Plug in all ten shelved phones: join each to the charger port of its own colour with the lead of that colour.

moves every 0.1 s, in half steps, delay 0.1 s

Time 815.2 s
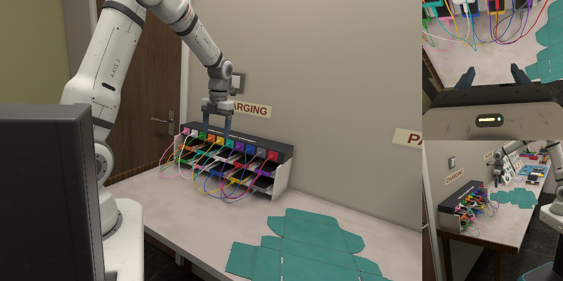C519 R507566464501600501581500441080e456463400

hold
R500500500
hold
hold
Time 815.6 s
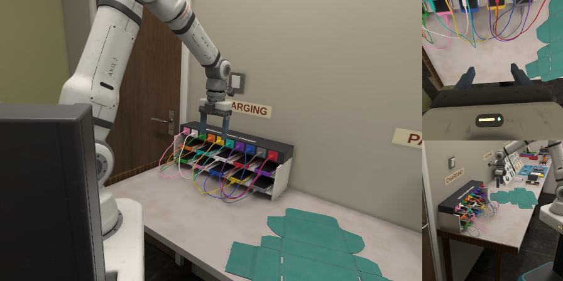C519 R506566463500600500581500441080e455463399

hold
hold
hold
hold
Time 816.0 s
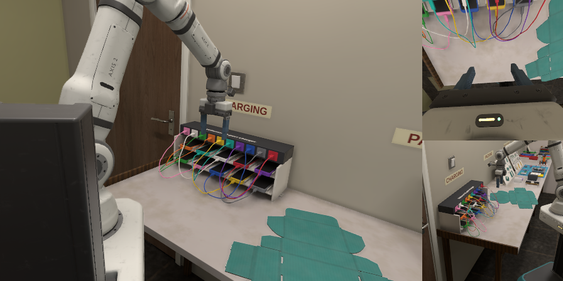C519 R506566463500600500581500441080e455463399

hold
hold
hold
hold
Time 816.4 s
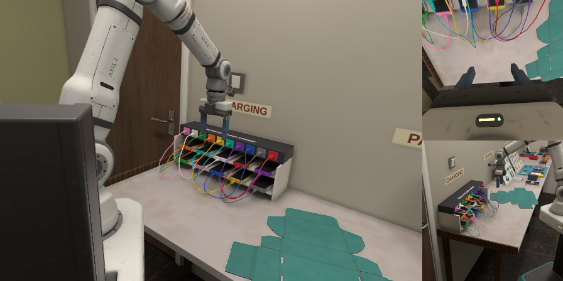C519 R506566463500600500581500441080e455463399

done
